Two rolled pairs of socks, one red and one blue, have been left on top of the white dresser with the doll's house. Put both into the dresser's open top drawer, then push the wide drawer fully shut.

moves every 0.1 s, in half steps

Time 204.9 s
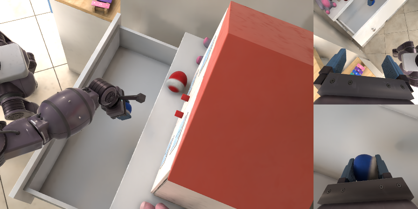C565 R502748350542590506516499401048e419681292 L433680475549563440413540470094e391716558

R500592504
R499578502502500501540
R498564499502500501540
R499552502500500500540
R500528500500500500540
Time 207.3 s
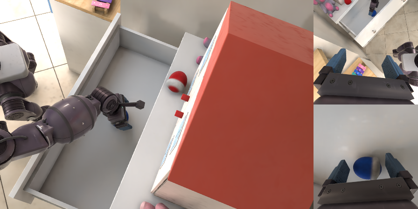C565 R503757350543590508517501401094e419690294 L432671474550563440414541471094e386706559

R499442502e483484500 L498442499e461426502
R500444500e487480501 L500446500e462430498
R500452500500500500500e488482502 L500454500e461440495
R500458500e488482504 L500460500e462446493
R498456499e490480504 L500454500e465442495
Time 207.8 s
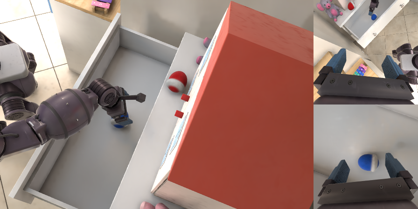C565 R503744350544590508517501401094e416686294 L432658474550562440414542471094e376688558

R500456500e491476505 L502456501e468442494
R499458502e491476505 L501458503e468446494
R500458500e493472506 L501458503e470446495
R500458500e493470506 L502458501e474444494
R500458500499500502500e495468507 L502458501e476446495
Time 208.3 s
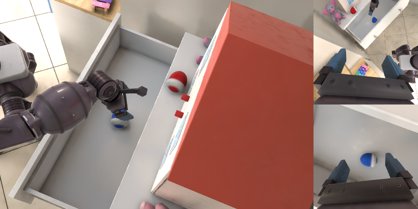C565 R503732350543590508517501401094e414679295 L432647474550563440414541471094e368673557

R498460499e495468507 L502460501e478448496
R498462499e496466505 L502460501499500502500e480448496
R500460500e496464505 L502460501e482446497
R500458500e498462506 L502460501e484448498
R500458500499500502500e499460504 L503460503e486448499
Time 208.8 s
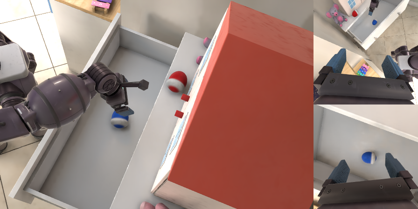C565 R502722350543590508517501401094e412670297 L432636475549563440413541471094e363660556

R498460499e500460504 L503460503e487448499
R500462500e499458504 L502460501499500502500e488448502
R500468500e499460504 L500466500e488452502
R500474500e500464504 L502474501e488458504
R498484499e499478502 L501484503e490472504
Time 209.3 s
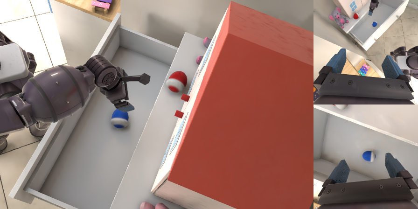C565 R502713350542590507517500401094e412660298 L433628475549563440413540471094e360647556

R500494500e500490500 Le497486503
R500500500
L501498498
hold
hold
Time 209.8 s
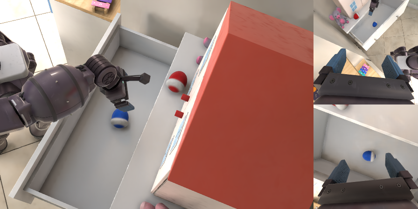C565 R502713350542590508517500401094e412658298 L433627475549563440413540471094e360645556

R526494517498510493500
R551490535497520486500
R569486549498528482500
R574484551497532480500
R580482553498534478500
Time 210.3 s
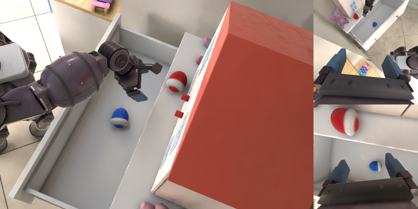C565 R517710360554584496496498400094e420665308 L433627475549563440413540471094e360645556

R579484555497534475500
R579484555497534475500
R574484553498534478500e553512590
R562486544498528482500e549490573 L500500500
R547488534498520484500e539480554
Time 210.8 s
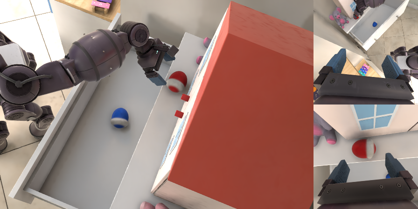C565 R535707372565573478469499405094e434669330 L433627475549563440413540471094e360645556

R525492518497512490500e522486530
hold
R501500498
hold
R503504497
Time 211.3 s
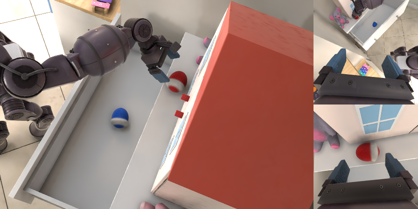C565 R537706374566571475465499406094e437667334 L433627475549563440413540471094e360645556

R516518493e509488506
R531536487e518476514
R544546481501500498500e525472525
R544546481501500498460e524478533
R539540483499500497460e519490538
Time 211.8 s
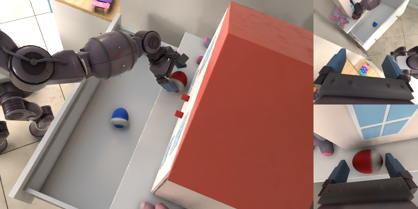C565 R546716370567570475465500406094e441663339 L433627475549563440413540471094e360645556

R532532485499500497460
R518520492
R507508498
R500500500500500500470
hold
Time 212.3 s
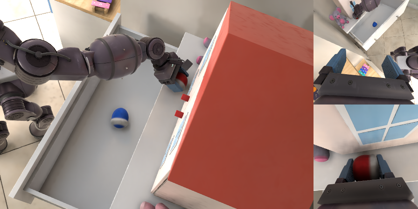C565 R549719368567569474465500406054e443663344 L433627475549563440413540471094e360645556

hold
hold
R482476508501496503500
R459454516500492504500
R432456525503484510500
R412480532505476515500
